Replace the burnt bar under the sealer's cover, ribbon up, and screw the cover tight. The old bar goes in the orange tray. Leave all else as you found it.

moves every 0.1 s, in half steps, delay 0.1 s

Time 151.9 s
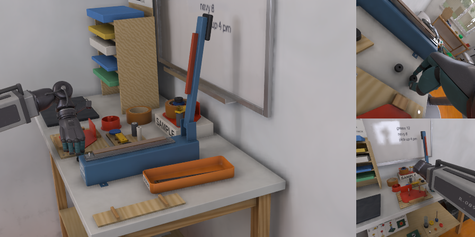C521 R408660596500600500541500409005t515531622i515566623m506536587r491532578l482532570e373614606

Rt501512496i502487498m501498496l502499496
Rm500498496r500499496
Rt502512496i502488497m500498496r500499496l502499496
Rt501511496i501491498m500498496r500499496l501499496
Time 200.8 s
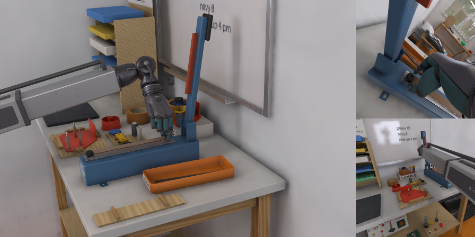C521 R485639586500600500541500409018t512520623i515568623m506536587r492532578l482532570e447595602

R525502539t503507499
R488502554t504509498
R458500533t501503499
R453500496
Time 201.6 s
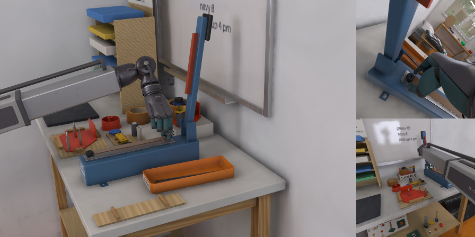C521 R483639586500600500541500409016t515522622i515568623m506536587r492532578l482532570e447595602

R525502539t503507499i500501500
R488502554t504509499
R460500533t501503500i500501500
R453498496
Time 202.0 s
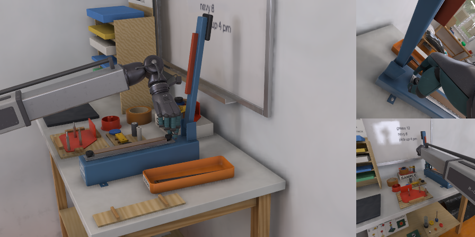C521 R485640594500600500541500409011t516527622i515569623m506536587r492532578l482532570e447595609

R475500461t500499500
R509500446t499499500i499491499
R540500469i499494499
R549500506i500499500
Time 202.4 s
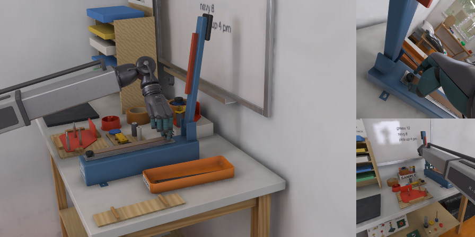C521 R483640586500600500541500409016t515522622i515569623m506536587r492532578l482532570e447595602

R525502539t503507499
R488502554t504510499
R458500533t501503500
R451498498
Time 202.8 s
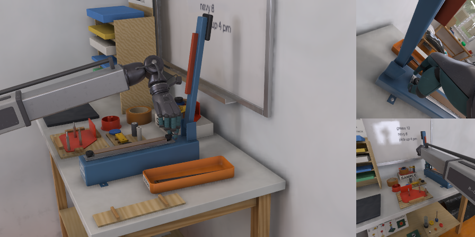C521 R485640594500600500541500409012t515527622i516573623m506536587r492532578l482532570e447595609

R469500474t500499500
R494500470i499490499
R505500479i499492499
Ri500494499
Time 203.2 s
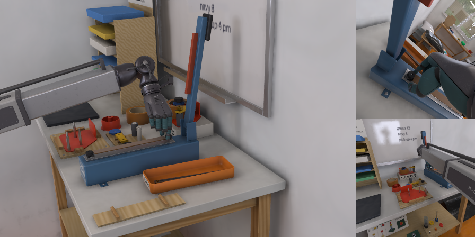C521 R481640589500600500541500409012t515527622i515570623m506536587r492532578l482532570e444595604

Ri500498500
hold
R502500500
R508500487i499500500
R517500478i500501500
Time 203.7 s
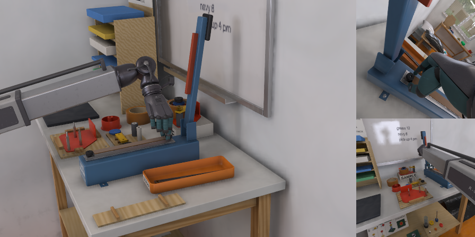C521 R482640587500600500541500409014t515523622i515567623m506536587r492532578l482532570e445595603

R533500490
R544500513i500501500
R523500541t503509499i500501500
R491502556t504511498
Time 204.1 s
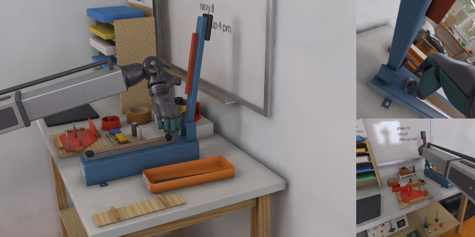C521 R488640591500600500541500409012t515526622i515568623m506536587r492532578l482532570e451595605

R460500533t501504499
R451500496t500499500
R475500461
R509498446i499491500
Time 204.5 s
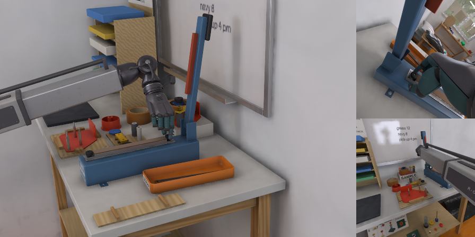C521 R482640588500600500541500409012t515526622i515571623m506536587r492532578l482532570e444595605

R540500469i500494500
R547500506t500501500i500499500
R523502539t503508499
R491502556t505510499
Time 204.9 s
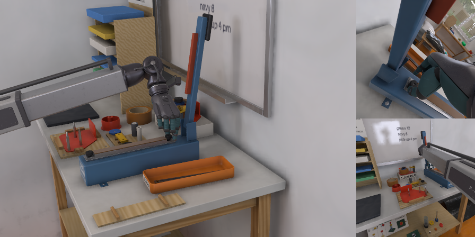C521 R488640590500600500541500409014t514524622i515568623m506536587r492532578l482532570e451595605

R460500533t501503500i500501500
R453498496
R475500459t500499500
R505498445t500499500i499492499
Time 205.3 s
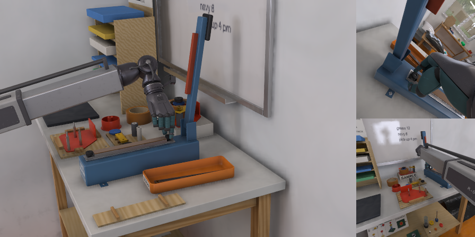C521 R482640590500600500542500409013t515527622i515572623m506536587r492532578l482532570e444595605

R538498469i500495499
R549500506i500499500
R525502539t503507499
R488502554t504509498
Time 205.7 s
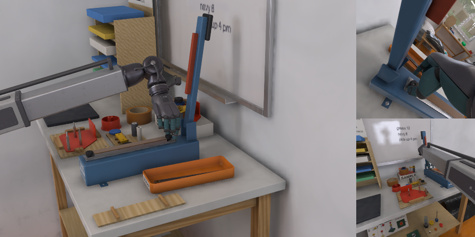C521 R488640590500600500541500409014t514524622i515568623m506536587r492532578l482532570e451595605

R460500533t501503500
R451500498
R469500474t500499501
R492498469500498502500i497492499
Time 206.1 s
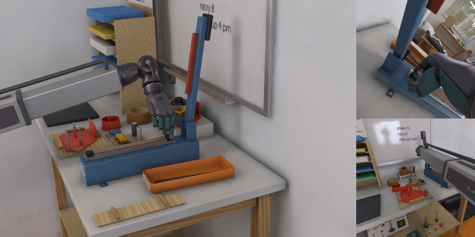C521 R481640590500600500542500409013t515526622i516572623m506536587r492532578l482532570e444595606

R514500484500486500500i499493499
R520502502500472500500
R515502506500460500500i499500500
R506500501500458500500i500502500
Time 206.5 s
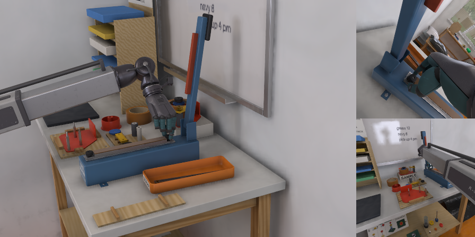C521 R484640590500600500558500419011t515526622i515567623m506536587r492532578l482532570e443595602

R500500500500474500500
Ri500501500
R500500502500498498500
hold
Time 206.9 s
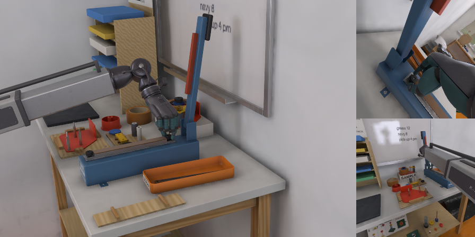C521 R484640589500600500567500426012t515526622i515569623m506536587r492532578l482532570e440596600

hold
Rt500503499
Rt500506499i500497500
hold
Ri500497500
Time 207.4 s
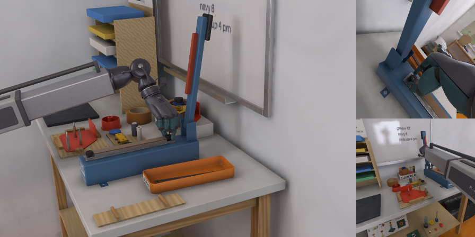C521 R484640589500600500567500426006t515530622i515567623m506536587r492532578l482532570e440596600

Rt500499500i501496499
Ri501495499
Ri500498500
Rt501515495i501488497m500499498r500499498l501500499
